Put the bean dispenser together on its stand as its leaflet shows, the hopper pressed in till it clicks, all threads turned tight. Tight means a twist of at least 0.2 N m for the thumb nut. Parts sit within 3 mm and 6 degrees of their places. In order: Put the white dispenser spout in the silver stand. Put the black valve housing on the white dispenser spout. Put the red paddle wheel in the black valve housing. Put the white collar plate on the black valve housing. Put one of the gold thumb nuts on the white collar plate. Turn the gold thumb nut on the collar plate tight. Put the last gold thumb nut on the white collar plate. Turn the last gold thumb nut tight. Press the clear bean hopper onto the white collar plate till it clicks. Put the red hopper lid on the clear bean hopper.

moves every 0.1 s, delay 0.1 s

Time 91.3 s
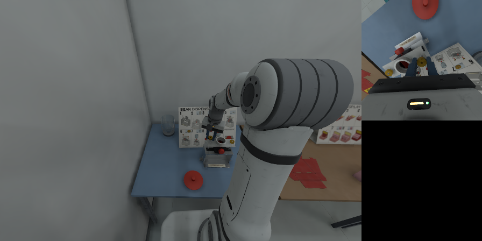C540 R538631364500600499410501543024e530522287

R500503500
R500501499
R500501500
hold
R500500500
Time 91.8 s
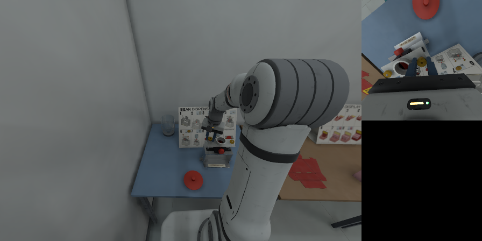C540 R537632364500600499409501542024e530522288

hold
hold
R500500500
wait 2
R501503500
R501507500500501501500
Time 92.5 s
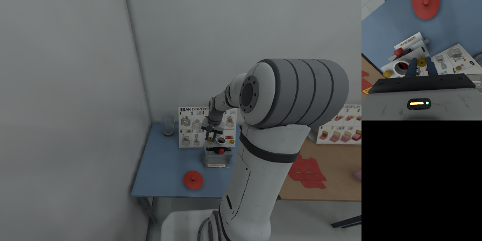C540 R538633364500600500409501542024e530522288

R501509500
R500508500
R500507500
R500506500
R500504500
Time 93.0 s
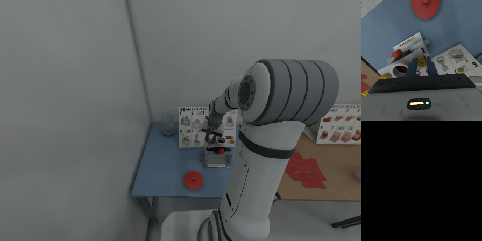C540 R538637364500600499410500543024e531523290

hold
hold
R500502500500525500500
R500502500500550500500
R500502500500561500500
R500502500500562500500
